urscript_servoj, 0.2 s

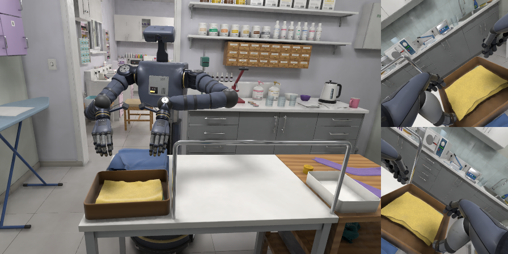R joints 51 18 -44 89 37 -69 24, 644 -33 192, 8 18 -98, 91 38 15, 70, tips 15 4 124, 21 89 126, 4 89 125, -13 90 121, -27 88 110. L joints 79 42 -90 111 34 -76 93, 588 141 192, 17 -10 -98, -96 -25 -14, 70, tips 15 -4 124, 21 -89 125, 4 -89 125, -12 -90 122, -27 -90 109. Torso joints 743. Base. Camera 1496 482 614, -93 -19 -31, -21 98 4
servoj([0.8846, 0.3205, -0.7653, 1.5459, 0.6497, -1.2054, 0.4196]) # right
rq_move(69) # right
set_thumb([0.015, 0.004, 0.124]) # right
set_index([0.021, 0.089, 0.126]) # right
set_middle([0.004, 0.089, 0.125]) # right
set_ring([-0.013, 0.090, 0.121]) # right
set_little([-0.027, 0.088, 0.110]) # right
servoj([1.3790, 0.7319, -1.5773, 1.9334, 0.6015, -1.3325, 1.6300]) # left
rq_move(70) # left
set_thumb([0.015, -0.004, 0.124]) # left
set_index([0.021, -0.089, 0.125]) # left
set_middle([0.004, -0.089, 0.125]) # left
set_ring([-0.012, -0.090, 0.122]) # left
set_little([-0.027, -0.090, 0.109]) # left
set_torso([0.743])
set_base([0.000, 0.000, 0.0000])

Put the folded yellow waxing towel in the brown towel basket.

servoj([0.9047, 0.3465, -0.7444, 1.6173, 0.6773, -1.2799, 0.4399]) # right
rq_move(70) # right
set_index([0.021, 0.090, 0.126]) # right
set_little([-0.028, 0.091, 0.108]) # right
servoj([1.4144, 0.7466, -1.5441, 1.9994, 0.6505, -1.3991, 1.6246]) # left
set_base([0.000, 0.000, 0.0002])
